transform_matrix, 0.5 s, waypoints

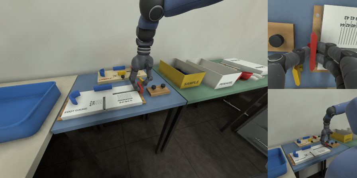R 559 -97 46, -2 5 -100, -15 99 5, 6, tips 0 -14 175, 15 15 177, -15 15 177. Base. Camera 141 -14 334, 80 -9 -59, -11 -99 0
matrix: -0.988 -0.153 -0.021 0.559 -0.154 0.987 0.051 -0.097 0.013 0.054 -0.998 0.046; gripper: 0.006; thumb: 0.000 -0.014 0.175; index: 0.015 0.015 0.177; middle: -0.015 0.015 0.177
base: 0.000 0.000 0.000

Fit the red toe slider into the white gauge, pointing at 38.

matrix: -0.988 -0.153 -0.021 0.558 -0.154 0.987 0.052 -0.089 0.013 0.054 -0.998 0.045; gripper: 0.000; thumb: 0.000 0.005 0.166; index: 0.015 -0.002 0.170; middle: -0.015 -0.002 0.170
